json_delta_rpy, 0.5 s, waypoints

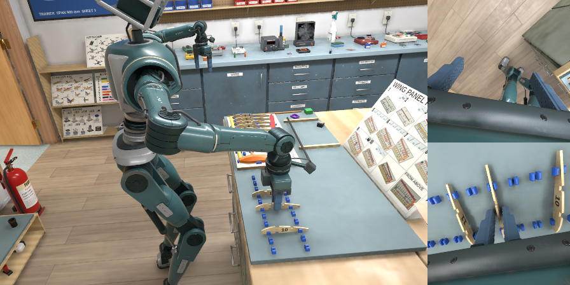R 354 -513 37, 0 -1 -100, -17 -99 1, 14. L 332 445 193, 0 1 -100, 40 -92 -1, 110. Base. Camera 60 -1142 637, 16 86 -49, 97 -22 -6

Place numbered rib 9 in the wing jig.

{"right": {"position": {"x": 0.1, "y": 0.4, "z": 5.7}, "rotation": {"roll": -0.1, "pitch": 0.1, "yaw": 0.0}, "grip": 0.00}, "base": {"forward": 0.0, "left": -0.1, "turn_left": 0.0}}
